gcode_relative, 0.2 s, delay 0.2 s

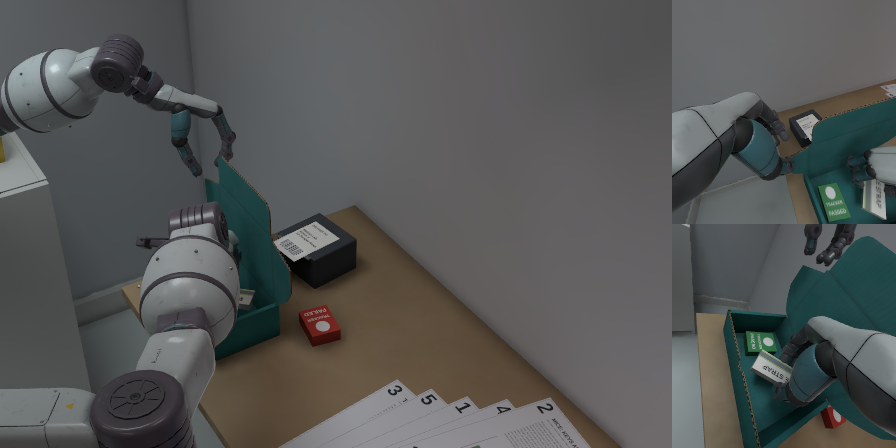R 792 -40 83, 1 -2 -100, 68 73 -1, 37, tips 22 30 153, 30 87 154, 6 87 154. L 875 147 232, 0 -39 -92, -100 1 0, 32, tips 21 -32 153, 30 -84 154, 6 -84 154. Base. Camera 242 -1318 1235, 43 68 -59, 85 -53 0

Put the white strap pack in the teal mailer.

T1 G91 G1 X0.0 Y0.0 Z-19.2 A0.0 B0.0 C0.2 S21.8
